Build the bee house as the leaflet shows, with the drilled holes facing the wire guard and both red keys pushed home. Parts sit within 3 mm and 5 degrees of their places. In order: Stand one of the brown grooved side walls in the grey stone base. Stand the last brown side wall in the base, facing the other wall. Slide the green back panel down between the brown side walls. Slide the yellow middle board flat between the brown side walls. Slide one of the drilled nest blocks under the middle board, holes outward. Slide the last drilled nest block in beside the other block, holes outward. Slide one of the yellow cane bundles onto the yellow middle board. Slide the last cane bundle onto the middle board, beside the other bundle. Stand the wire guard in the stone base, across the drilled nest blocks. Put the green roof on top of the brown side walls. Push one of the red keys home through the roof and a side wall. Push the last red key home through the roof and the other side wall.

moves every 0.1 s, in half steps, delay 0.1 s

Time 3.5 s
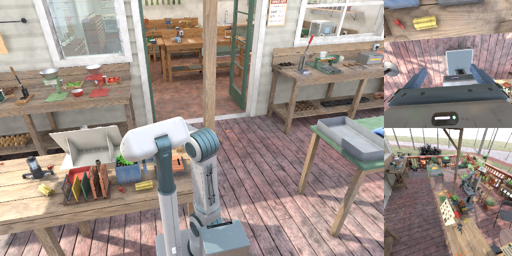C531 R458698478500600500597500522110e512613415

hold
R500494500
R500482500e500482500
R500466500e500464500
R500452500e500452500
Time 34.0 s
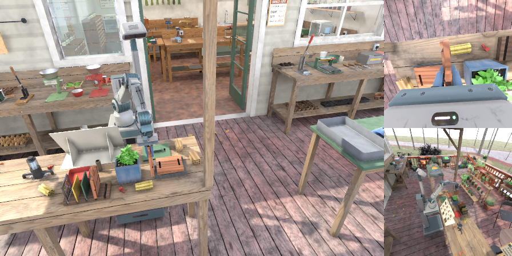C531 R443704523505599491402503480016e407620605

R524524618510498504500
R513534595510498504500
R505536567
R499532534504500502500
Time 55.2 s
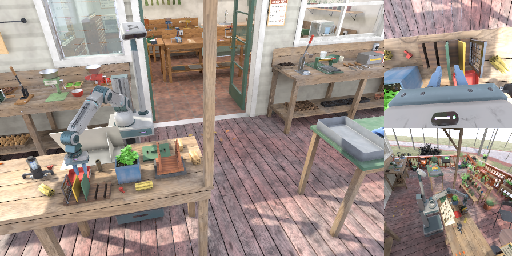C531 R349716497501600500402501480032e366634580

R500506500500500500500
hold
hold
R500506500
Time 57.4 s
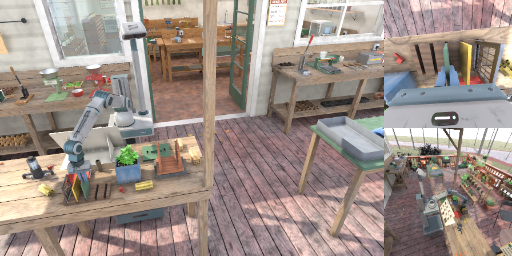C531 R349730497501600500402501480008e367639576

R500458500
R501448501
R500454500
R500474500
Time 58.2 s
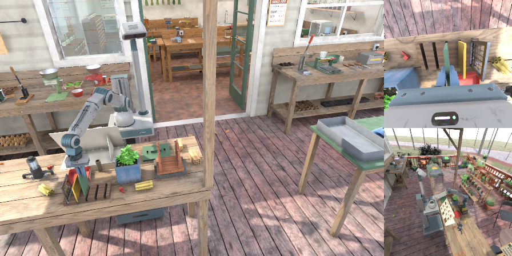C531 R349720497501600500402501479008e367635579

R541440491494514500500
R561424489494520500500
R580416488493526498500
R592420490493532498500
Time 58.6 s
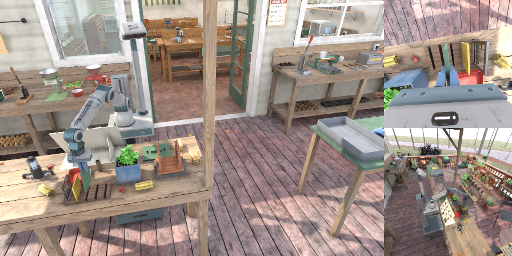C531 R356709495501600497401501488008e370631581

R601428496493534496500
R605434500493536496500
R609444507496536496500
R611450513497538494500
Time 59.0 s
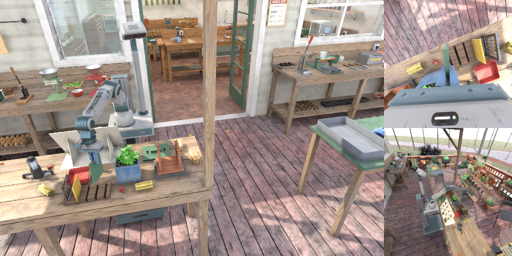C531 R376694495502600492401503511008e380626586

R611458518500538494500
R611462524500540494500
R611468533500540494500
R611472538503540494500
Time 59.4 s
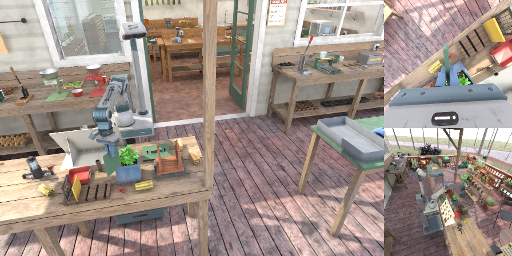C531 R398685499503600491408506538008e390624591

R609478545504540496500e556498530
R608484547504542496500
R607490555504542496500
R603492559506542497500
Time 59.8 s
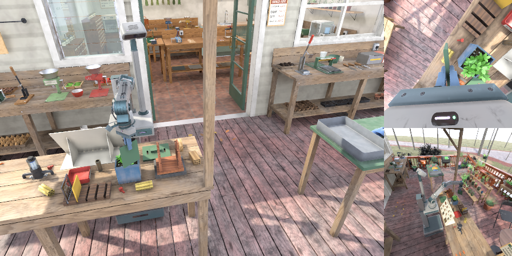C531 R421680508503600493422507563008e401623598

R599494563507540499500
R599498566507542499500
R596502569506542500500
R591504573506542500500
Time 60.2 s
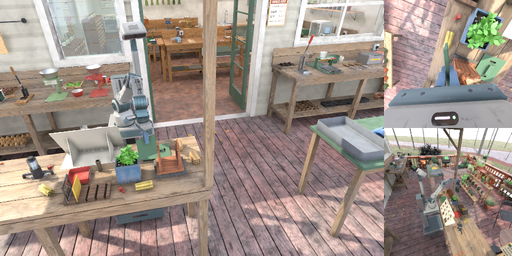C531 R441679521502600497444504583008e410622605

R589514573506540500500
R582522569504538502500
R564532553503530500500
R542536535503520500500
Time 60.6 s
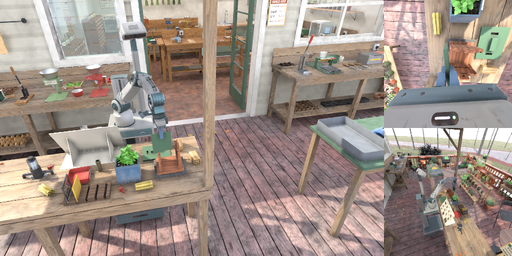C531 R459682536500600500470500595008e419623614

R518532516501510499500
R506522506500504500500
hold
R500502500
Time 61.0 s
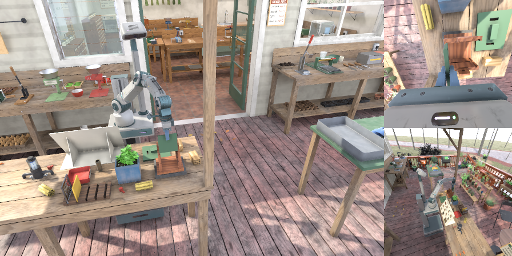C531 R465688541500600501479499598008e422624617

hold
hold
hold
R497504500
R497510500
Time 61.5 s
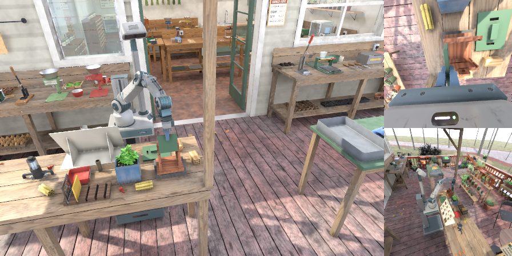C531 R465689541500600501479499598008e422624617

R499512501
R500512500
R500510500
R500512500
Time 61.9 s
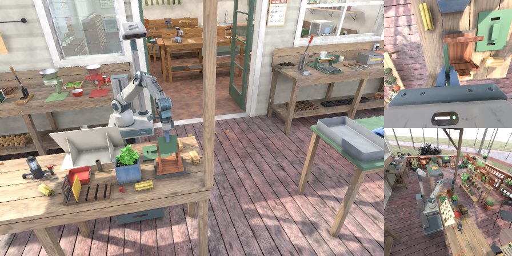C531 R464691541500600501479499598008e422624617

R500510500e507504507
hold
hold
hold
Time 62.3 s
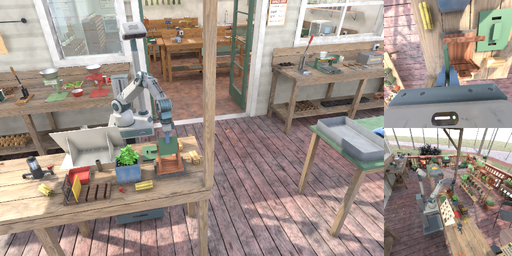C531 R465693541500600501479499598008e423625617

R497500500
hold
R500502500
R500510500
R500524500
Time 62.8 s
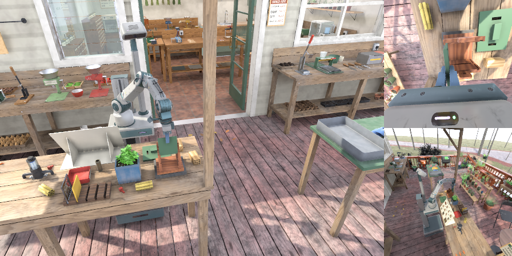C531 R464693541500600501479499598008e423625617

R499544501
R500558500
R500566500
R499566499
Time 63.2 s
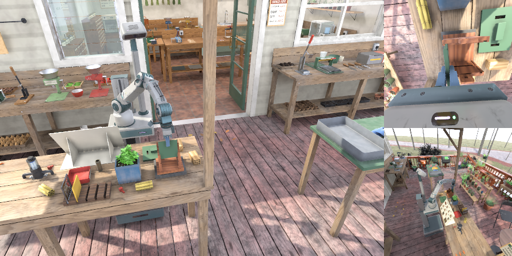C531 R464701541500600501479499598008e425626617

R497566500
R499564501
R500558500
R499546499
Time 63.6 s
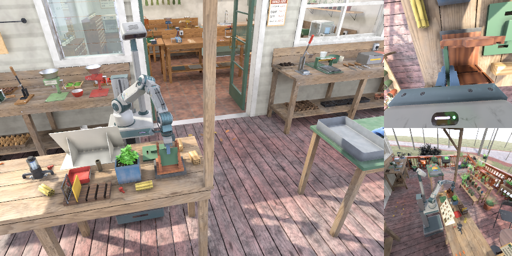C531 R464715541500600501479499598008e427630615

R499530499
R499516501
hold
hold
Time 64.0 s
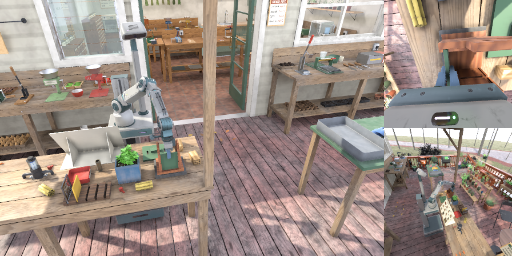C531 R464722541501600501479499598008e428633614

hold
R500502500500500500515
hold
hold
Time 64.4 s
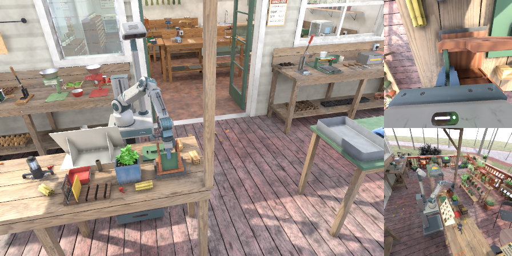C531 R464722541501600500479500598020e429632614

hold
hold
hold
hold
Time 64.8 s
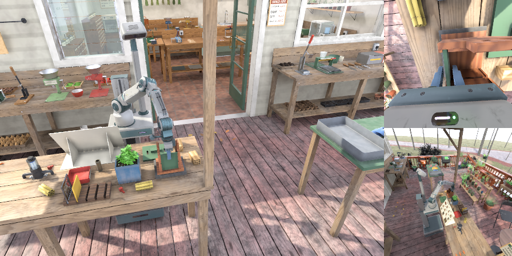C531 R464722541501600501479500598023e429633614

R500488500
R499476499
R493454496
R486438488500496500500
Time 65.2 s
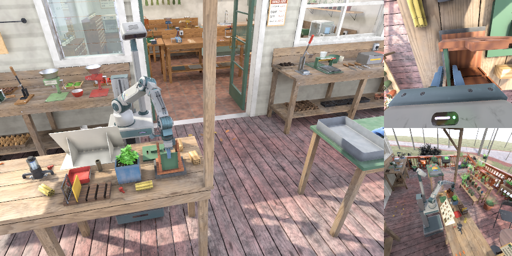C531 R464719541501600501479500598023e428632614

R467434471500486500500
R445442453500476500500
R421458437500468500500
R408472430500464500503
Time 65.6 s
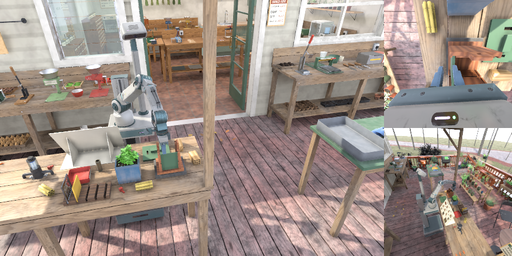C531 R457707534501600500468500595023e423628612

R400484429500460500500
R397488429499460501503
R396492436499460501500e454504458
R393496439500460500503e453508459
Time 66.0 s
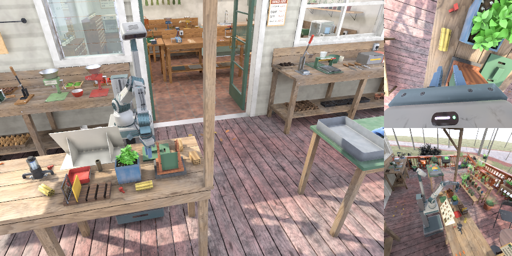C531 R437703519501600500443501582027e413627602

R390500445500460500500
R387502448500460500500
R385502452499460501500
R384502456499460501500
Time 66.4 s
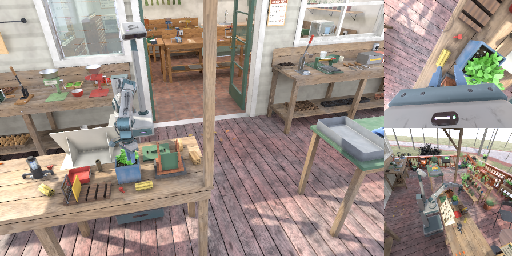C531 R414703507501600500422501563030e402629594

R384506462499460501500
R382508466500460500500
R382508471500460500500
R379510474501460501500
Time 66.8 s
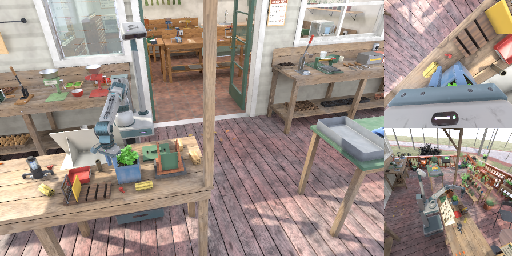C531 R391704499501600499408502539030e390630586

R379512480500462503500
R379516486500462500500
R379518491500462500500
R378522494500462500500
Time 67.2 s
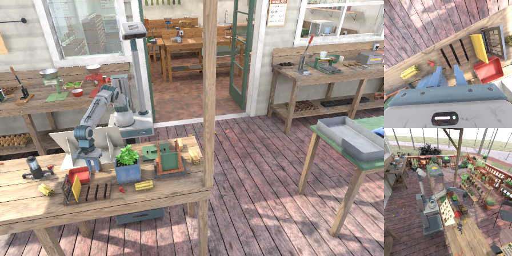C531 R366707495501600499401502512030e376633581

R383532498501462501500
R390542503501464501500
R411550505500472500500e457524486
R438556504500482500500
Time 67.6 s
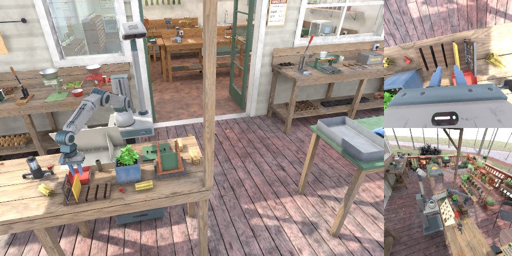C531 R343714494501600500401501486030e363637578

R469546502500490500500
R489532503
R499514501
hold
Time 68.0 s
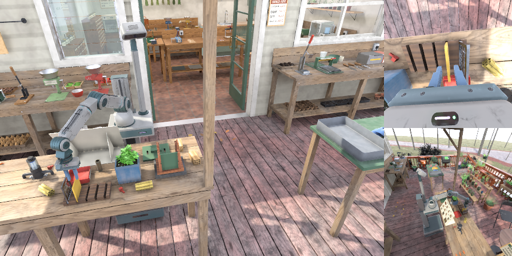C531 R336722494502600500402502480030e358641576

hold
R500500500
hold
R500510500
R500520500
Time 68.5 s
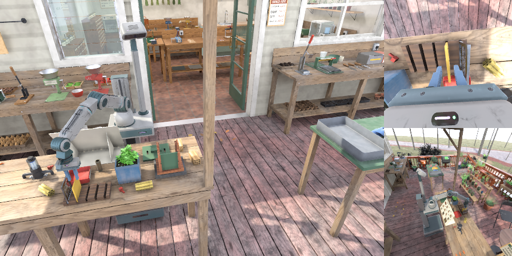C531 R337723494502600500402501480030e359641575

R500536500
R500546500500498503500
R500542500
R500528500
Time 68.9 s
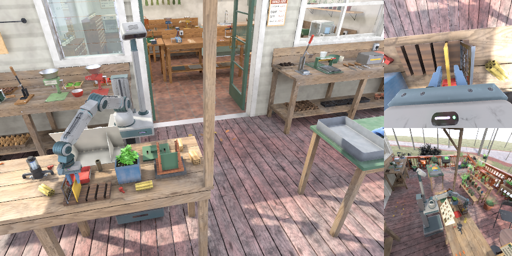C531 R337731494501600500402501479030e359643574

R499514501
hold
hold
R500500500500500500471
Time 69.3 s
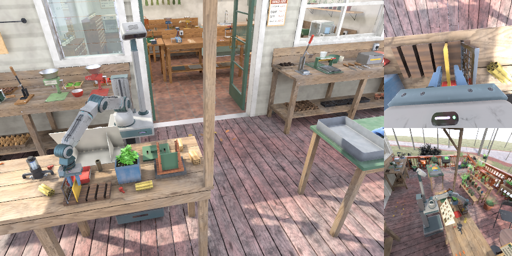C531 R337733494500600500402500479030e359645573

hold
hold
hold
R500498500
R500484500
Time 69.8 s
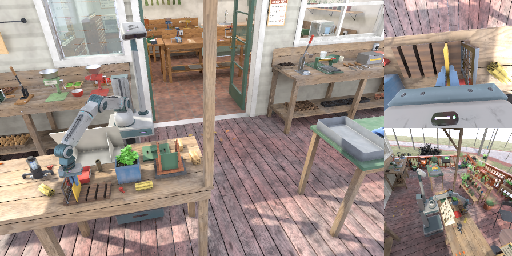C531 R337733494501600500402500479007e359645573

R500468500
R500452500
R500448500
R500462500
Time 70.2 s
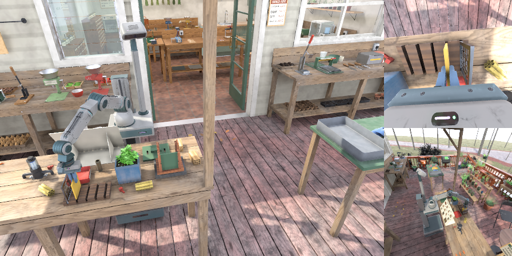C531 R337726494500600500402500479007e359643575

hold
R500500500
hold
R501498501
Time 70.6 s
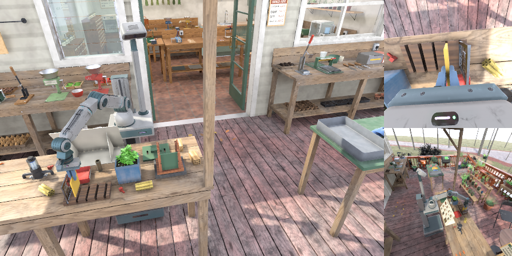C531 R337723494500600500402500479007e359641575

R510486504501500501500
R524472511504498504500
R549452522507496510500
R570440536508494517500
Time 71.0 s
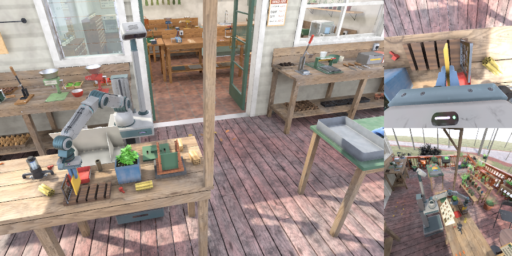C531 R339720496498600502402499479007e360639576

R585434546509492524500
R592436550509492527500
R593438552509492530500
R591438555505490531500
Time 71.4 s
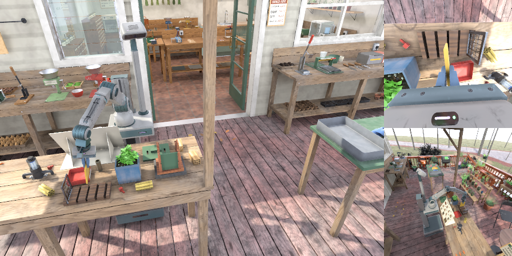C531 R357707505481598506405484473007e375628584

R589438556500488535500
R586436556496488537500
R583436556492488538500
R581438556488486536500
